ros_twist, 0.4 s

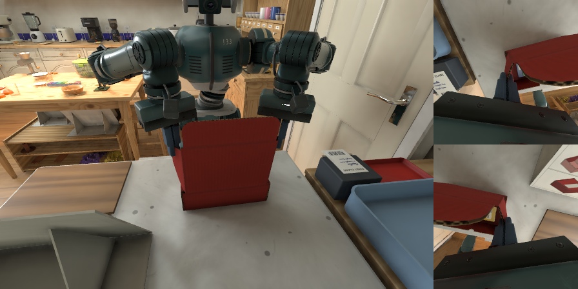R 586 -132 185, 0 4 -100, 45 -89 -4, 2. L 578 115 182, -1 -3 -100, -42 -91 4, 2. Base. Camera 981 -83 448, -83 10 -54, 12 99 1

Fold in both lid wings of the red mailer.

right_twist: {linear: {x: -0.009, y: 0.029, z: 0.001}, angular: {x: -0.05, y: 0.02, z: -0.72}}
right_gripper: {position: 0.016}
left_twist: {linear: {x: -0.008, y: -0.031, z: 0.000}, angular: {x: 0.05, y: 0.00, z: 0.69}}
left_gripper: {position: 0.016}
cmd_vel: {linear: {x: 0.000, y: 0.000}, angular: {z: 0.000}}
